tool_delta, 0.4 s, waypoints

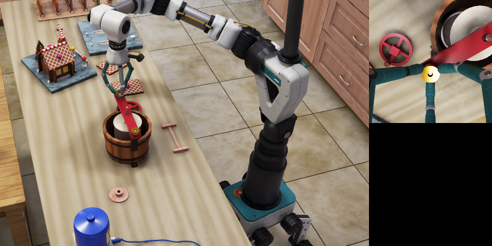R -164 1237 1496, 0 100 0, -67 0 -74, 23, tips 0 -18 199, 15 9 199, -15 8 199. Base. Camera 1435, 4 68 73, 100 -6 0

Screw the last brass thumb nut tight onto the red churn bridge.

R501500499500500568485t500515495i481488492m520489492 B500500500
